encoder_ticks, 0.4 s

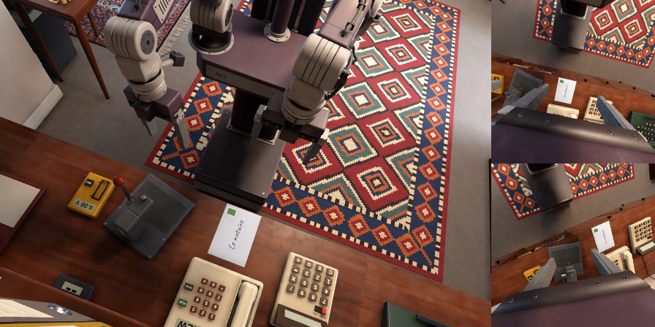R joints -1 24 77 12 74 6, 484 -128 277, 8 21 -97, 14 97 22, 82. L joints -9 24 59 0 96 9, 452 129 349, 0 0 -100, 0 100 0, 110. Torso joints 611. Camera 822 94 948, -45 -4 -89, -33 94 13
2040,2325,2928,2189,2886,2121,82,1950,2327,2722,2047,3144,2145,110,611

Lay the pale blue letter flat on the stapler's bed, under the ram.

1972,2362,3047,2361,2650,2157,66,1951,2326,2723,2048,3143,2145,110,611
